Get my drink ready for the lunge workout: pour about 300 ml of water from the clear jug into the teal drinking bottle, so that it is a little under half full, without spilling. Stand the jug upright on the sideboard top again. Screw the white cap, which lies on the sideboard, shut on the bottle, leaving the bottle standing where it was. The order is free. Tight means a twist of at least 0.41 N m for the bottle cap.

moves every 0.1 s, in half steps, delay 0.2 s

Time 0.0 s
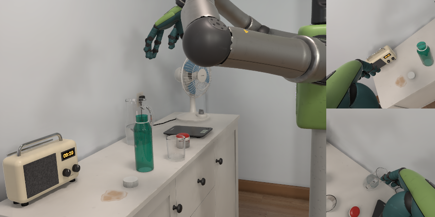C511 R522511628500600500409499541096t515488623i521606624m504606625r487607622l472604602e608507657 L507515518500600500591500459096t515512623i521394624m504394625r487393622l472396602e524505431

hold
R493510502 L498510506501502503500
R483526506500502500500 L495524513504504506500
R466546511 L492544522507506511500
R454564515500504500500 L488564532511510517500
R447578517500504500500 L485576539513512522500
R442584519500504500500 L485582541514514525500
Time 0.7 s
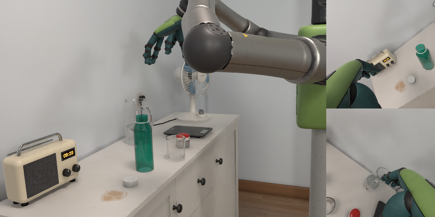C511 R515521630500600500409500542096t515488623i521606624m504606625r487607622l472604602e605511657 L505524524492600505588509454096t515512623i521394624m504394625r487393622l472396602e524511430

R439586520500504500500 L484588543514516525500
R439584520500504500500e475530486 L482588542515514523500
R440586518500504500500e472530483 L484586543515514523500
R439586520501506503500e471532481 L487580540513514522500
R440584518 L490566533511512517500
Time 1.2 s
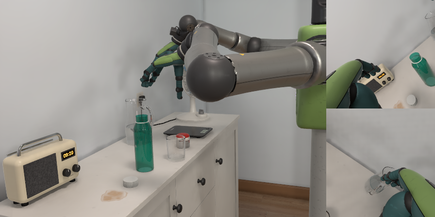C511 R500541635501600500411501545096t515488623i521606624m504606625r487607622l472604602e600519654 L500545535475595519578532446096t515512623i521394624m504394625r487393622l472396602e524522427

R442582517500504500500 L491550524510508514500
R456572514500504500500 L493530514505504508500e502516501
R475558510 L498512506
R490538505 L499500502502500501500
R496516500
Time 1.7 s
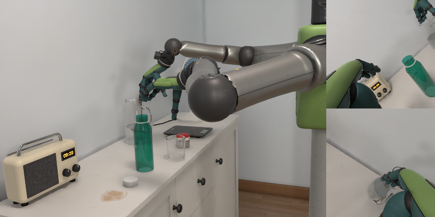C511 R486564640501600500413501549096t515488623i521606624m504606625r487607622l472604602e590529648 L498558542465589528569545443096t515512623i521394624m504394625r487393622l472396602e525532428

hold
L500500500
hold
R495504507500498500500
R487514519500494500500
R485536518500492500500
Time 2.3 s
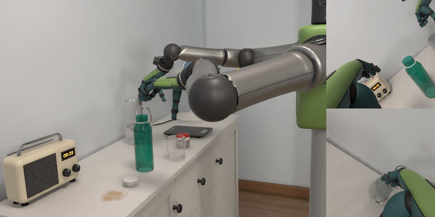C511 R485567641500600500412500548096t515488623i521606624m504606625r487607622l472604602e590530647 L498558542465589529569546444096t515512623i521394624m504394625r487393622l472396602e525532427

R493560508
R499574502
R502574501e507530498
R508560507e511520504
R518536521499502502500
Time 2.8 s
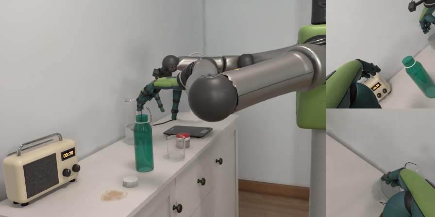C511 R483582643501600500411501545096t515488623i521606624m504606625r487607622l472604602e590537646 L498558542465589529569546444096t515512623i521394624m504394625r487393622l472396602e525532427

R523514530499510502500
R525504531500520500500
R528502534500526500500l498500500
R528502534500530500500
R527502536500526500500l497500500
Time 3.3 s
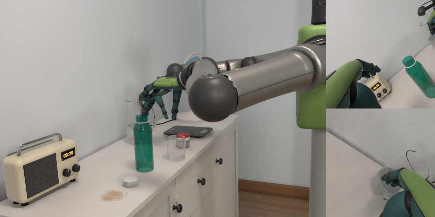C511 R488587649500600500415500553096t515488623i521606624m504606625r488607622l474605602e594539649 L498558542465589529569546444096t515512623i521394624m504394625r487393622l472396602e525532427

R523500536500518500500
R521498540
R521498542l497503498
R517500540498504499500
R512500543501510498500l497504498e506490507
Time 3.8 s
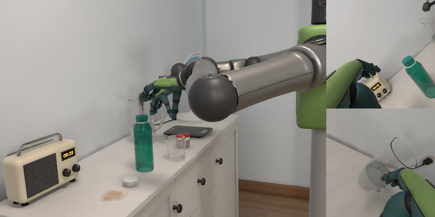C511 R495587659499600500425499566096t515488623i521606624m504606625r488607622l473601604e599539652 L498558542465589529569546444096t515512623i521394624m504394625r487393622l472396602e525532427

R504500542500516500500
R497498544500524500500l497505497
R491498541500528500500i500505498l498504498
R488498538502528501500i500507498l500501499
R492480522502520501500i501507498l501500500
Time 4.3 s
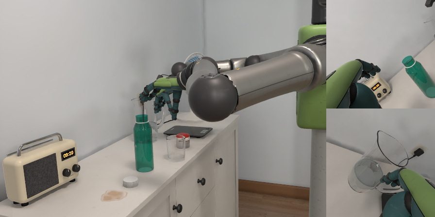C511 R497587671500600500438501578096t515488623i520601626m504606625r488607622l470605602e598538652 L498558542465589529569546444096t515512623i521394624m504394625r487393622l472396602e525532427

R496456500i501507498l502499501
R498430489500502500500i502505498m500502499
R500416489
R500420496
R499436497e497466503
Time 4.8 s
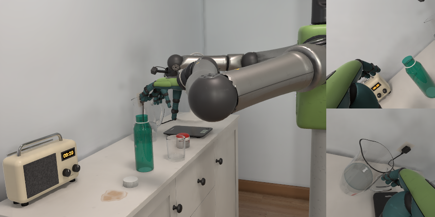C511 R496576673500600500446500584096t515488623i520607624m504607625r488607622l472605602e596534651 L498558542465589529569546444096t515512623i521394624m504394625r487393622l472396602e525532427

R498462495i501500500m500499501
R501484498i500497501
Ri499497501
Ri499498501
R498500499i499497501
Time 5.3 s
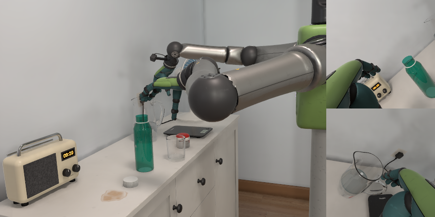C511 R496565672500600500445500584096t515488623i522607624m504606626r488607622l472605602e595528651 L498558542465589529569546444096t515512623i521394624m504394625r487393622l472396602e525532427

Rt507504501i500502499m500501500
Rt537526501i502512495m500510498r500504499
Rt558557487i504527485m500523494r498513495l497504497
Rt550582467i505531478m500536484r496528485l493509494
Rt510588453m500531483r496531480l490514488
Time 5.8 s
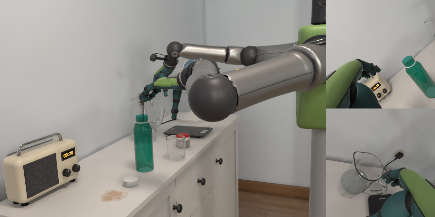C511 R496565672500600500445500584091t553512623i523619618m504617624r487612620l472605602e595528651 L498558542465589529569546444096t515512623i521394624m504394625r487393622l472396602e525532427

Rt482563463m500522484r497521484l491514487
Rt481529483i501505494m501509492l496505494
Rt490508497i500501498m501502498l498503496
Ri499484508m500488508r500496504l499503496
Rt501498502i498460510m500464515r502477513l501492504
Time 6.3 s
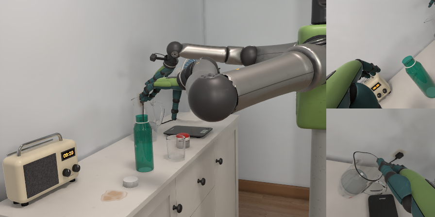C511 R496565672500600500445500584030t561600576i526639603m504651604r483642600l462619591e595528651 L498558542465589529569546444096t515512623i521394624m504394625r487393622l472396602e525532427

Rt501497502i497449501m500448508r503453513l504472509
Rt504496502i498462492m500454499r503450503l506456504
Rm500470492r502463494l505464496
Ri500494497
Rt501499501i500498499r500493496
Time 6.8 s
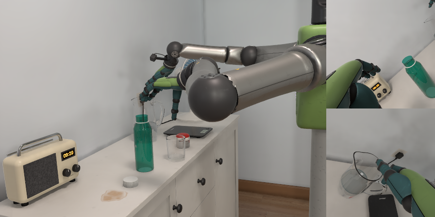C511 R496565672500600500445500584000t563597579i523582606m504590613r486586610l467576596e595528651 L498558542465589529569546444096t515512623i521394624m504394625r487393622l472396602e525532427

Rr500497497l501496497
R503502503499500504500
R505502508497502509500l500498498
R510502514493504519500
R511502517488504526500
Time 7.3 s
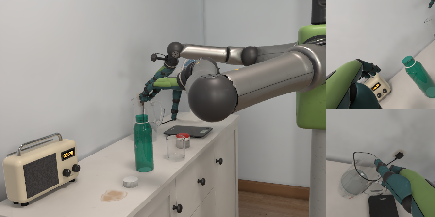C511 R496565673497600499446499584000t565596580i523580605m505585611r487578605l469568591e597528652 L498558542465589529569546444096t515512623i521394624m504394625r487393622l472396602e525532427

R516502521487506529500
R518502521486506531500
R517504523486506533500
R519504524485506535500
R517504523485506535500
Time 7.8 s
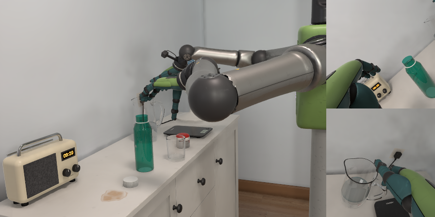C511 R499565678469594488451495587000t565596580i523580605m505585611r487578605l469568591e612534659 L498558542465589529569546444096t515512623i521394624m504394625r487393622l472396602e525532427

R517504523485508535500
R517506523486508533500
R517506523486506533500
R517506523485506535500
R517508523485506535500e545514504
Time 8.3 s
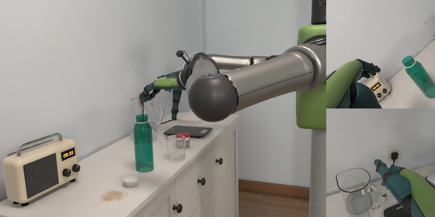C511 R503566684440577479459492591000t565596580i523580605m505585611r487578605l469568591e627541662 L498558542465589529569546444096t515512623i521394624m504394625r487393622l472396602e525532427

R515508523486506533500
R515506523486506533500
R515508523485506535500
R515508523485506535500
R513508522486508533500
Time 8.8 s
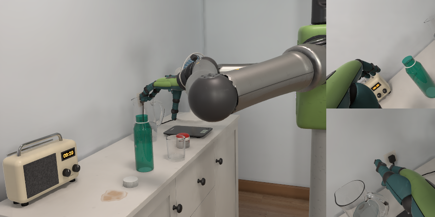C511 R506567690418551474466493594000t565596580i523580605m505585611r487578605l469568591e638546662 L498558542465589529569546444096t515512623i521394624m504394625r487393622l472396602e525532427

R514508520486508533500
R512510519485506535500
R511512521485506535500
R504530518486506531500
R493554514487506529500
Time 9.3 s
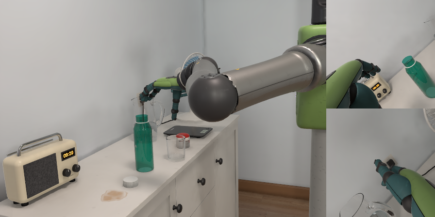C511 R509567695406522474472496596000t565596580i523580605m505585611r487578605l469568591e641558658 L498558542465589529569546444096t515512623i521394624m504394625r487393622l472396602e525532427

R480572508490506522500
R475578499493504512500
R474570495
R478552496
R486532497
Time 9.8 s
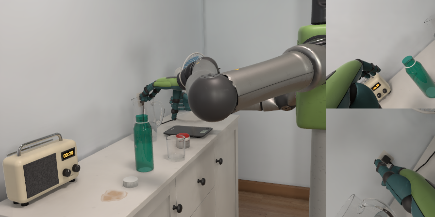C511 R505584697403500477477500597000t565596580i523580605m505585611r487578605l469568591e631578644 L498558542465589529569546444096t515512623i521394624m504394625r487393622l472396602e525532427

R494514498
hold
R500500500499500502500
hold
hold
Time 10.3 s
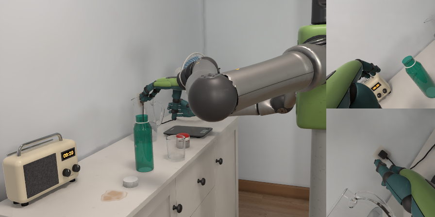C511 R503589697403500477477500597000t565596580i523580605m505585611r487578605l469568591e627579643 L498558542465589529569546444096t515512623i521394624m504394625r487393622l472396602e525532427

R496498499
R482498497
R467498498
R452496497
R443496494
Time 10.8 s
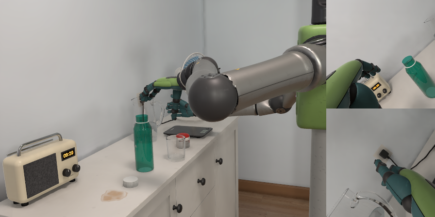C511 R500588697403500477477500597000t565596580i523580605m505585611r487578605l469568591e626579642 L498558542465589529569546444096t515512623i521394624m504394625r487393622l472396602e525532427

R441496491
R450498490
R463498486
R474500484
R488502481
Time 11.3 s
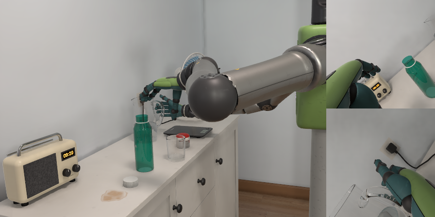C511 R486587695403500477477500597000t565596580i523580605m505585611r487578605l469568591e611574640 L498558542465589529569546444096t515512623i521394624m504394625r487393622l472396602e525532427

R501500481
R505500487
hold
hold
hold
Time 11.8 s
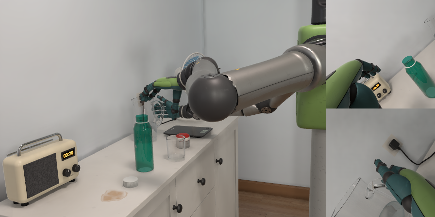C511 R484587690403500477477500597000t565596580i523580605m505585611r487578605l469568591e609577637 L498558542465589529569546444096t515512623i521394624m504394625r487393622l472396602e525532427

Ri500487493m500485493r501486492l501489493
hold
Ri499488492m500486492r501487492l500501501
Ri499490491m500489490r500489490
Ri500491491m500490490r500491490
Ri500492490m501491489r500492489
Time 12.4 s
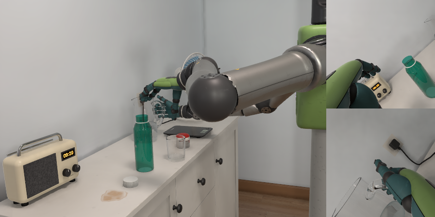C511 R484587690403500477477500597000t565596580i522565595m504566600r488561595l469565590e609577637 L498558542465589529569546444096t515512623i521394624m504394625r487393622l472396602e525532427

Ri500494490m501493489r500494489
Ri500494490m500494489r501494489
Ri500494489m500493488r500494489
Ri500501502m500493488r500494488
Rm500494488r500496489
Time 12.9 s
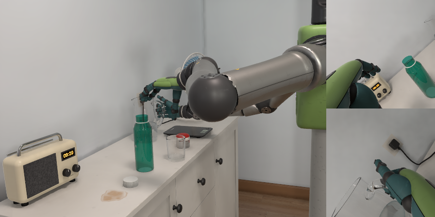C511 R484587690403500477477500597000t565596580i522554580m505555584r488550578l469567590e609577637 L498558542465589529569546444096t515512623i521394624m504394625r487393622l472396602e525532427

R502498501t499500500i500500499m500500499r500501500l500495496
Ri500499498m500500499r500500499
Rt498501499i500499498m500500499l500495497
Rt496502499i500499497m500500498r500500498l501496497
Rt495503499i500499498m500500498r500500499
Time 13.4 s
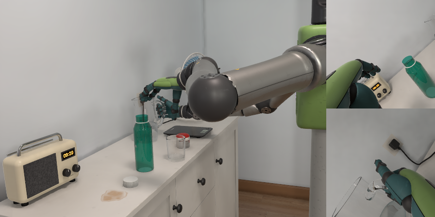C511 R484587690403499477477500597000t563596580i522553580m505549573r488546570l469562587e609577637 L498558542465589529569546444096t515512623i521394624m504394625r487393622l472396602e525532427

Rt495502499i500499498r500500499l501497498
Rt495502499i500499497m500500498l500497498
Rm500500498r500500498l500497497
Rt498501499i500499497m500500498l500497497
Rt498501500i500499497m500500498r500500498l501497497
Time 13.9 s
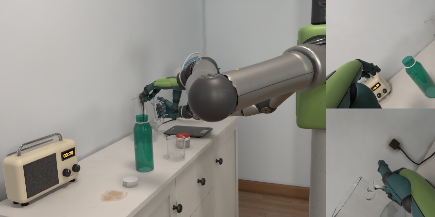C511 R484587690403500477477500597000t556599578i522552577m505549571r488546569l470557583e609577637 L498558542465589529569546444096t515512623i521394624m504394625r487393622l472396602e525532427

Ri500499496m500500496r500500497
Rt499500500
R504494501497500501500i500499496m500500497r500500497l500499499
R506484502495500509500m500500497r500500497l500499499
R505474504493500514500i500499497m500500497
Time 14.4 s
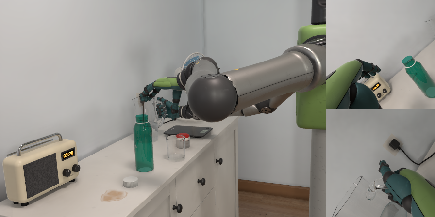C511 R484587690403499477477500597000t554600578i522551574m505548567r488545566l471554580e609577637 L498558542465589529569546444096t515512623i521394624m504394625r487393622l472396602e525532427

R505466504491500518500i500499497m500500497r500500497l500499499
R504454501491500518500i500500497m500501497r500500497l500499499
R502436501493500514500i501500496m500501497
R500416496497498509500m500501497r500500497l500499499
R497394486500496504500m500501497l500499499
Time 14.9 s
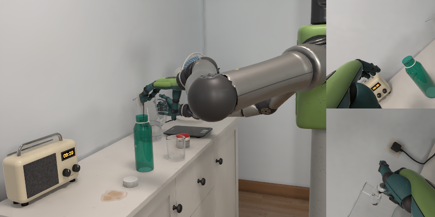C511 R485579691404485478477504597000t554600578i522548575m505548564r488546561l471552578e610578636 L498558542465589529569545444096t515512623i521394624m504394625r487393622l472396602e525532427

R493400467506490500500i501501494m500501497r500501497l500499499
R487424444514480497500i500501494m500501497l500499498
R484446428519474494500m500501497r500501498
R485456420520472492500m500501497r499501498l500499498
R486460416522470491500i501501494m500501497r499501497
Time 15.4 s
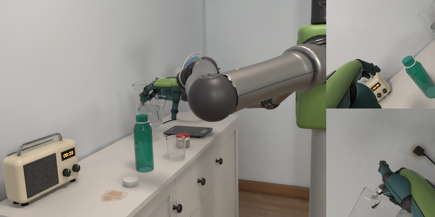C511 R483559680407490464464494593000t554600578i522546574m505547562r488546558l471551576e615571645 L498558542465589529569545444096t515512623i521394624m504394625r487393622l472396602e525532427

R485462420522470491500m500501497l500499498
R484462422521470491500i501502494m500501497
R485460420521470491500i501502494m500501497r500501497
R484460422523472489500i501502494m500501497l500499498
R484462422523472489500i501502494m500501497e476410519
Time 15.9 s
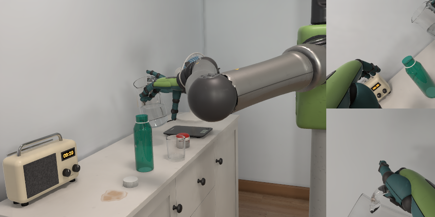C511 R478551656420508440440479577000t554600578i522543571m505546560r487545556l471550574e615552655 L498558542465589529569545444096t515512623i521394624m504394625r487393622l472396602e525532427

R486464422523474489500i501502494m500501497r500501497
R486468422526476488500m500501497l500499498
R490476430529482490500i501502494m500502497
R494484436531490492500m500502497
R498492444530494494500i501502494m500502497r500501497l500499498
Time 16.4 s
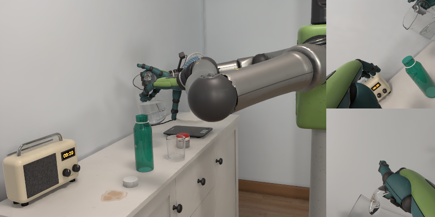C511 R475546635437529428423469556000t554600578i522542568m505545558r487544555l471548571e608534658 L498558542465589529569545444096t515512623i521394624m504394625r487393622l472396602e525532427

R498496448530496494500
R500498455527500495500m500502497
R501498462523500496500i500502495m500502497l500499498
R501496475517500494500m500502497
Ri500502495m500502497
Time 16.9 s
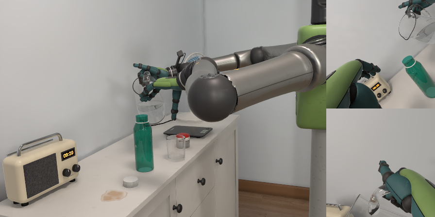C511 R474547623438545435421459547000t554600578i522541566m505544557r488543554l471548569e606529657 L498558542465589529569545444096t515512623i521394624m504394625r487393622l472396602e525532427

R503494499i501502495m500502497l500500498
R504496501506498496500
R503494499i501502495m500502497
R503492499506500496500t501500500m500502497l500500499
Rt503499501r500502497l500500499
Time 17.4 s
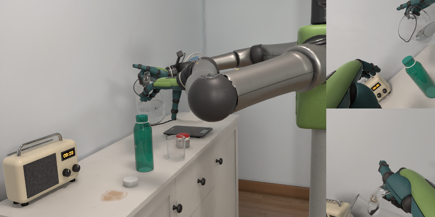C511 R474547621439549437421458544000t554600578i522540564m505544556r488543554l471547566e605526657 L498558542465589529569545444096t515512623i521394624m504394625r487393622l472396602e525532427

R503494499505500493500t506498501i500502495m500502497l500500499
Rt508497501l500500499
Rt507497501l500500499
Ri501502495m500502497l500500499
Rr500502497l500500499
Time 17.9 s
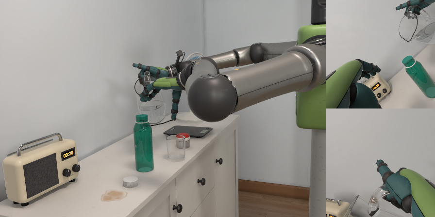C511 R474547621440550438420458544000t563597579i522539563m505544555r488543553l471547564e605525657 L498558542465589529569545444096t515512623i521394624m504394625r487393622l472396602e525532427

R501494496l500500499
R502494494l500500499
R502494494l500500499
Rl500500499
Rr500502497l500500499
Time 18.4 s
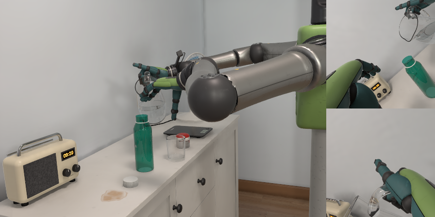C511 R474547621440550438420458544000t565596579i522539562m505543555r488543553l471547563e605525657 L498558542465589529569545444096t515512623i521394624m504394625r487393622l472396602e525532427

Rl500500499
R501494496l500500499
R496498488510498497500
R488504481516496497500l500500499
R484508475518496498500
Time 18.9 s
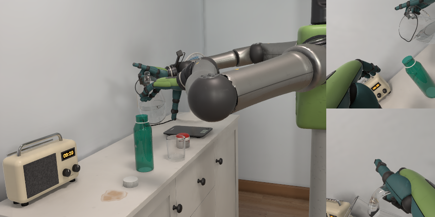C511 R474547620440550438420458544000t565596579i522539562m505543555r488543552l471547562e605525657 L498558542465589529569545444096t515512623i521394624m504394625r487393622l472396602e525532427

R483506472520496499500r500502497l500500499
R483508470522494499500
R483508470522494499500
R486506475519496501500l500500499
R487502478517496500500
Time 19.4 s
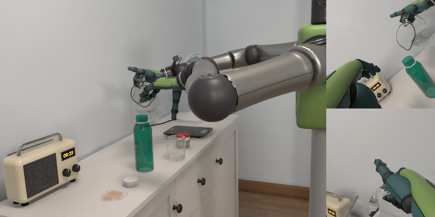C511 R469551614440557443420450534000t565596579i522539562m505543555r488542552l471546561e599527654 L498558542465589529569545444096t515512623i521394624m504394625r487393622l472396602e525532427

R492500486
R500496494508498496500
hold
hold
hold
